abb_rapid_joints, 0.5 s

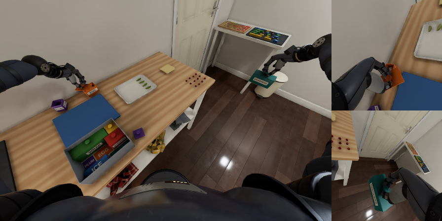R joints 78 64 -66 50 87 -62 -17, 626 -601 182, -1 0 -100, 100 -2 -1, 14, tips 15 33 124, 23 61 125, 7 63 125, -10 43 56, -22 42 51. L joints 102 63 -118 76 89 -39 18, 637 466 127, 0 -1 -100, -100 -3 0, 13, tips 15 -32 124, 24 -61 125, 6 -59 125, -10 -42 56, -22 -42 51. Torso joints 712. Base. Camera 122 -3 573, 57 -3 -82, -5 -100 0
T_ROB_R: MoveAbsJ [77.8,63.7,-65.6,50.0,87.1,-61.5,-16.6], vmax, fine, tool0;
T_ROB_R: g_MoveTo 13.7;
T_ROB_R: Set_thumb [14.8,33.5,124.0];
T_ROB_R: Set_index [23.1,61.5,125.2];
T_ROB_R: Set_middle [6.6,62.8,124.9];
T_ROB_R: Set_ring [-10.4,42.8,56.1];
T_ROB_R: Set_little [-22.3,41.5,50.6];
T_ROB_L: MoveAbsJ [102.3,63.3,-117.8,75.9,89.0,-39.3,18.1], vmax, fine, tool0;
T_ROB_L: g_MoveTo 13.0;
T_ROB_L: Set_thumb [14.9,-32.3,124.4];
T_ROB_L: Set_index [24.0,-61.2,125.4];
T_ROB_L: Set_middle [6.5,-59.3,125.4];
T_ROB_L: Set_ring [-10.0,-42.1,55.9];
T_ROB_L: Set_little [-22.0,-41.7,50.7];
Set_torso [712.2];
Set_base [0.0,0.0,0.0];

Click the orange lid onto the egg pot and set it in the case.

T_ROB_R: MoveAbsJ [77.8,63.8,-65.6,50.2,87.1,-61.5,-16.5], vmax, fine, tool0;
T_ROB_R: g_MoveTo 0.0;
T_ROB_R: Set_thumb [15.7,42.8,121.3];
T_ROB_R: Set_index [22.4,56.2,123.2];
T_ROB_R: Set_middle [6.5,58.8,123.5];
T_ROB_R: Set_ring [-10.7,42.2,55.8];
T_ROB_R: Set_little [-22.0,41.5,50.4];
T_ROB_L: MoveAbsJ [102.9,55.6,-123.0,71.1,75.2,-43.6,50.9], vmax, fine, tool0;
T_ROB_L: g_MoveTo 0.0;
T_ROB_L: Set_thumb [15.6,-41.5,121.8];
T_ROB_L: Set_index [23.2,-55.8,123.5];
T_ROB_L: Set_middle [6.3,-54.5,123.5];
T_ROB_L: Set_ring [-10.5,-41.6,56.6];
T_ROB_L: Set_little [-21.7,-41.7,50.5];
